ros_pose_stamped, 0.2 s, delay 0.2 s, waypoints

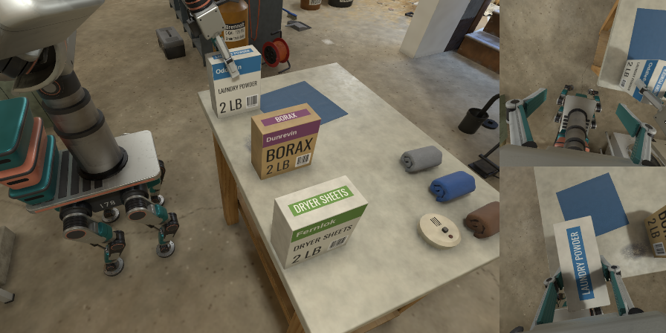R 535 -201 978, 34 0 -94, 0 -100 0, 69. L 492 45 1122, 0 0 -100, 0 -100 0, 144. Camera 313 -942 1380, 24 63 -74, 93 -36 -1
right_pose: {position: {x: 0.5350, y: -0.2005, z: 0.9784}, orientation: {x: 0.985, y: 0.002, z: 0.174, w: 0.001}}
right_gripper: {position: 0.0686}
left_pose: {position: {x: 0.4924, y: 0.0454, z: 1.1219}, orientation: {x: 1.000, y: 0.001, z: 0.000, w: 0.000}}
left_gripper: {position: 0.1440}

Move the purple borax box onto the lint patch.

right_pose: {position: {x: 0.5351, y: -0.2007, z: 0.9877}, orientation: {x: 0.985, y: 0.000, z: 0.172, w: 0.000}}
right_gripper: {position: 0.1019}
left_pose: {position: {x: 0.4922, y: 0.0449, z: 1.1222}, orientation: {x: 1.000, y: 0.000, z: 0.000, w: 0.000}}
